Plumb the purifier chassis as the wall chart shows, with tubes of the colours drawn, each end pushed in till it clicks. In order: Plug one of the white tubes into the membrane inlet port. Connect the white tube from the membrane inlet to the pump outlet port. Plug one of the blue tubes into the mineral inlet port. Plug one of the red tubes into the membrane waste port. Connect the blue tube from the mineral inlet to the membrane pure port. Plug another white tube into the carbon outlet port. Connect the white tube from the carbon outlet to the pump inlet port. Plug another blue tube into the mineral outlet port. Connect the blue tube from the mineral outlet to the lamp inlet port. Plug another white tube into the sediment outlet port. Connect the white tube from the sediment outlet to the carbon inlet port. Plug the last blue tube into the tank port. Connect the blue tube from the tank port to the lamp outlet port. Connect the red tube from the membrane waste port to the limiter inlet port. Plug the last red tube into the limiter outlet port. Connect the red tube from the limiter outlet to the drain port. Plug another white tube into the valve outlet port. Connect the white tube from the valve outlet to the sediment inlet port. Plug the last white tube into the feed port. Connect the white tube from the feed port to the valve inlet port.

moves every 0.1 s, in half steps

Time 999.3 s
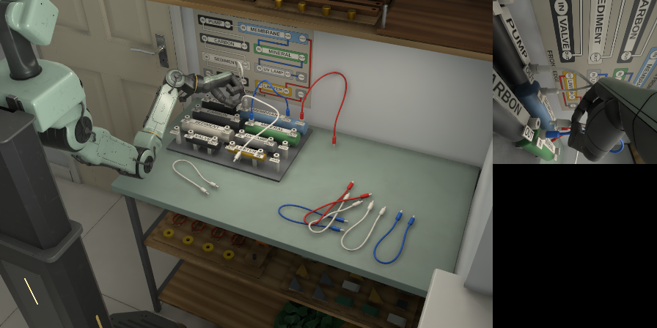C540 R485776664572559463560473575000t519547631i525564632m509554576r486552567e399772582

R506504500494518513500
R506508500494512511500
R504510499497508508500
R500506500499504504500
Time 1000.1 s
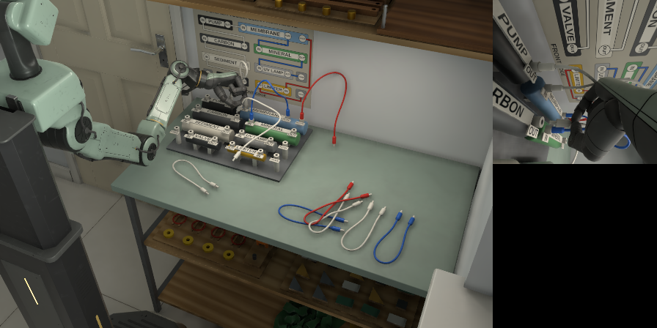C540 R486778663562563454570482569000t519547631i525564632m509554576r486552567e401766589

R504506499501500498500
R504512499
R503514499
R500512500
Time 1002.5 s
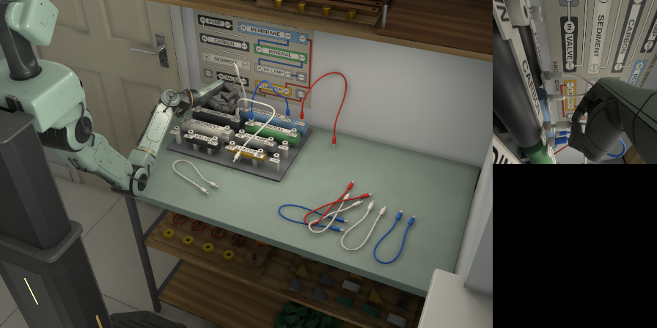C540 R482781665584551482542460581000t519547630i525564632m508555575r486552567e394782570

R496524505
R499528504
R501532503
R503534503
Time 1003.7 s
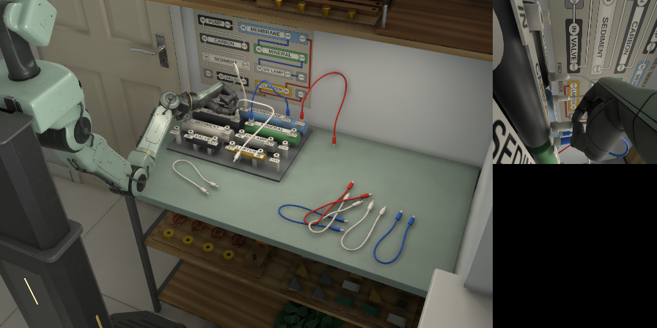C540 R481784665584551482542459581000t516549630i525564632m508554577r486551568e393782570

R503504503m500500503r500499502
R503500503t508516490m500500502r500499502
R501500503t508517490i503484489
Rt508517489i503483488r500500501
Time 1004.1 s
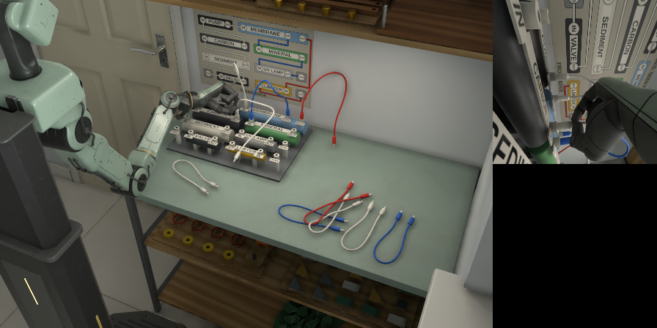C540 R481784665584551482542460581000t516548630i525564632m508554579r486550570e393782570

Rt508518489
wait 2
Rt507510493i502491492m500500502r500499502
Rt506495499i500507497r500499506
Rt504483499i498518499m500499505r500498508
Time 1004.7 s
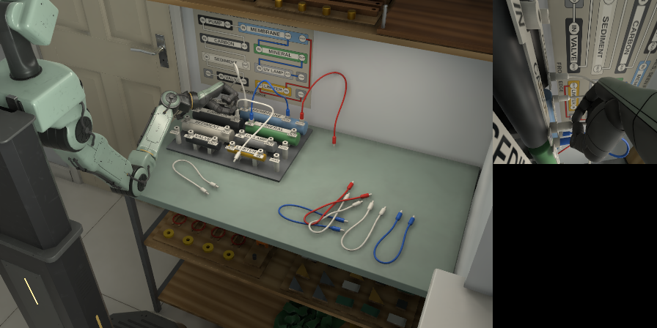C540 R481784665584551482542460581000t517548628i525565630m508553580r486550573e393782570

Rt504481500i498520500m500500504r500499506
Rt505482501i498513501m500500503r500499503
Rt503492501i499504500m500500506
Rt501499500r500500501
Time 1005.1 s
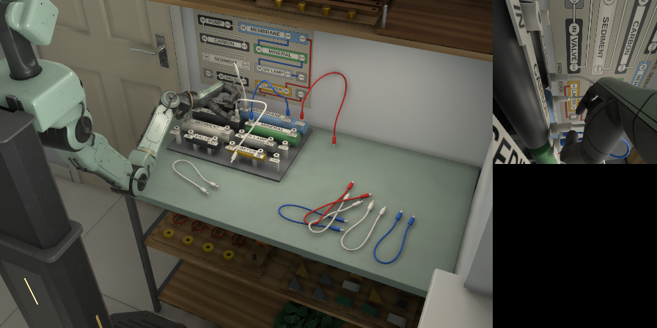C540 R481784666584551482542460581022t523527629i523584630m508553586r486548579e393782570

Rt500503500
hold
Rt500501500
R496496501
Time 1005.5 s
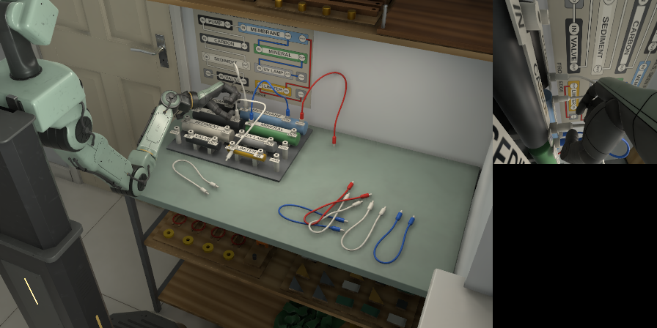C540 R481784666584551482542460581020t523529629i523584630m508553590r486548580e393782570

R489492502
R482490502
R478486501
R473482499499498504500
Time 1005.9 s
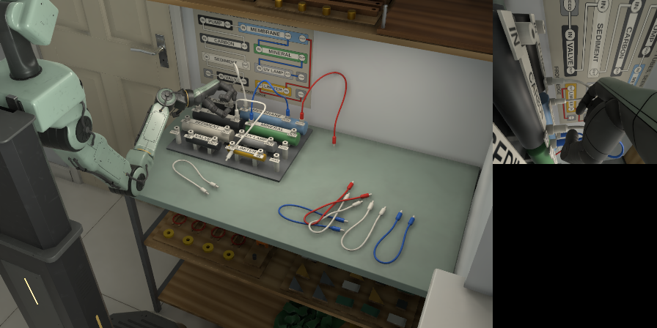C540 R477781666584551482542460582020t522529629i523584630m508553590r486548580e392782570

R467474493496494505500
R460468480493490508500
R461464465490488511500
R471464450490484511500
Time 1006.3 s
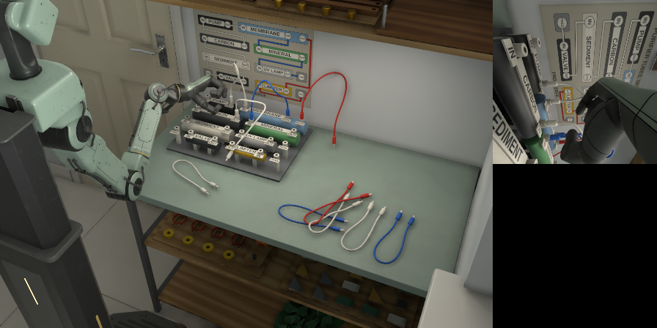C540 R468774661582556486537467587020t522529629i523584630m508553590r486548580e390784567

R479466438487478513500
R489468427485474512500
R496470420485472507500
R499472417484470505500
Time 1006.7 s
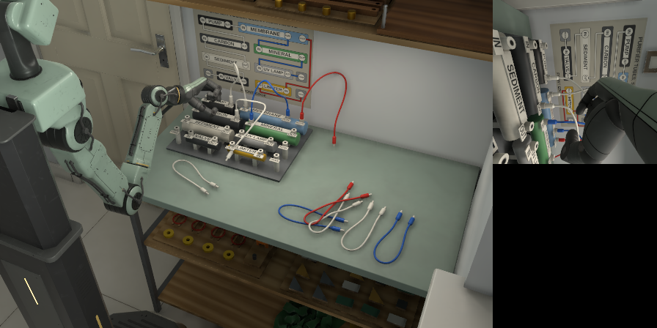C540 R466767645580560497520479596020t522529629i523584630m508553590r486548580e390788556

R502472414485470501500
R506470409484468497500
R507470407484468492500
R507472412484472490500
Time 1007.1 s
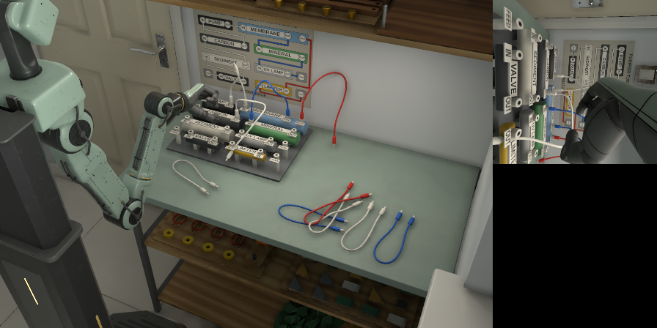C540 R466760626581557510494490599020t522529629i523584630m508553590r486548580e392791545

R507476418487474487500
R507482430488478485500
R509490444489484488500
R512498460494492494500
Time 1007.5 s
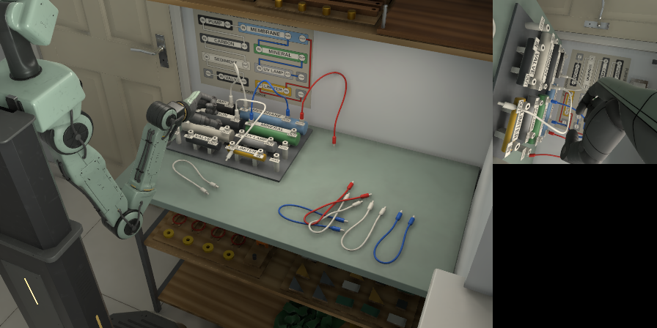C540 R468757613584550519478499598020t522529629i523584630m508553590r486548580e392793537

R512506472497498497500
R509506486
R504502495
hold
hold
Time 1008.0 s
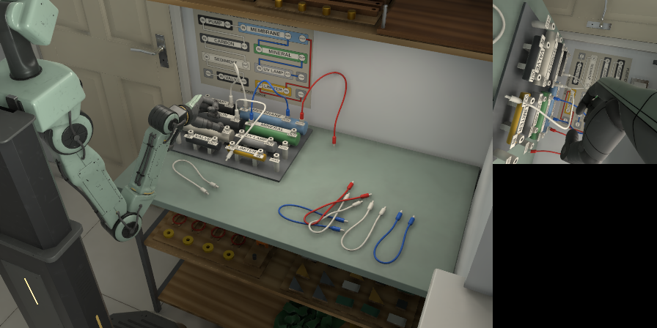C540 R469757610585550519478500598020t522529629i523584630m508553590r486548580e391793535

R499500497499496502500
R498500495501490503500
R503506492503488503500
R508512488503484503500
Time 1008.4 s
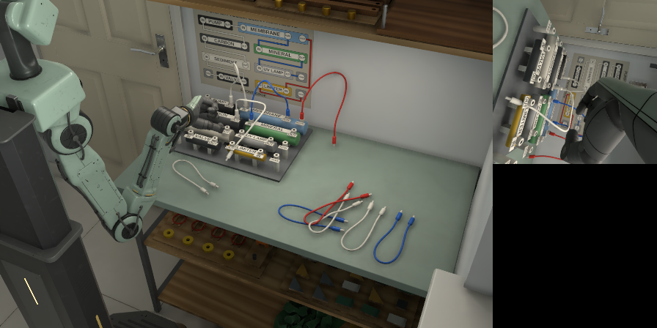C540 R469758609583551525472499596020t522529629i523584630m508553590r486548580e392793534

R514518484501480503500
R520524479501478503500
R521528471501476503500
R521530463500476500500
